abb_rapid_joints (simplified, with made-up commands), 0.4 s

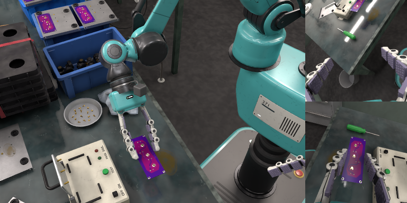R joints 22 40 151 50 91 87, 549 -177 891, 26 72 -65, 94 -33 2, 47. L joints 17 17 159 46 73 87, 457 124 934, 48 -58 -66, -86 -45 -24, 116. Torso joints 124. Camera 861 157 1568, -48 -47 -74, -71 71 1
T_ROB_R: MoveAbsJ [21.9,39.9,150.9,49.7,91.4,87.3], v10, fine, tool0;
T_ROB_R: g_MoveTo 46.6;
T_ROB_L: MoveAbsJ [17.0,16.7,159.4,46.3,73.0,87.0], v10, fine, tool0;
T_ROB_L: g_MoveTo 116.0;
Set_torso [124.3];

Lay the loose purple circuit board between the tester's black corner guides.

T_ROB_R: MoveAbsJ [23.6,50.3,137.0,50.2,91.1,84.6], v300, fine, tool0;
T_ROB_R: g_MoveTo 41.3;
T_ROB_L: MoveAbsJ [17.0,16.6,159.3,46.2,73.0,87.0], v10, fine, tool0;
